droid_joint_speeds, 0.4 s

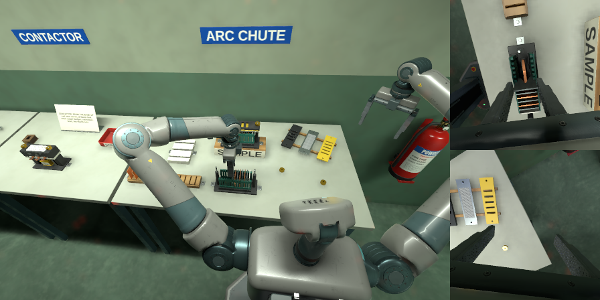R joints 135 43 -112 78 -61 106 -111, 602 -360 277, 0 0 -100, -58 -81 0, 128. L joints -28 137 45 126 127 -72 -31, 440 250 136, 0 0 -100, 100 0 0, 50. Torso joints 565. Base. Camera -168 156 923, 67 13 -73, 13 -99 -6

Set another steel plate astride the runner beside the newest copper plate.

[0.00, 0.00, 0.00, 0.00, 0.00, 0.00, 0.00, 0.00, -0.06, 0.00, -0.05, 0.06, -0.09, 0.10, 0.05, 0.69, 0.000, 0.000, 0.000, 0.000]
